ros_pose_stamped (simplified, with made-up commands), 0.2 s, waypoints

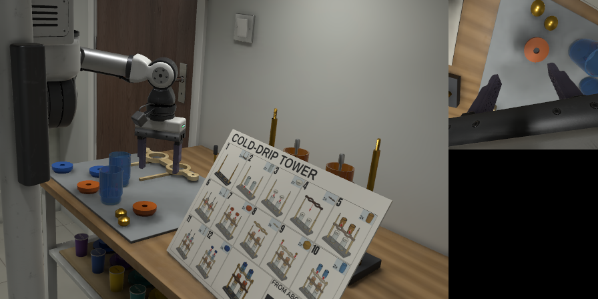R 607 73 137, 0 -1 -100, -39 92 -1, 75. Base. Camera -218 -710 548, 77 56 -30, 60 -79 8
pose: {position: {x: 0.6068, y: 0.0730, z: 0.1371}, orientation: {x: -0.197, y: 0.980, z: -0.003, w: 0.001}}
gripper: {position: 0.0748}
base: {forward: 0.0000, left: 0.0000, turn_left: 0.000}

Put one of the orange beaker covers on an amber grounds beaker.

pose: {position: {x: 0.5928, y: 0.0988, z: 0.0971}, orientation: {x: -0.185, y: 0.983, z: 0.000, w: -0.001}}
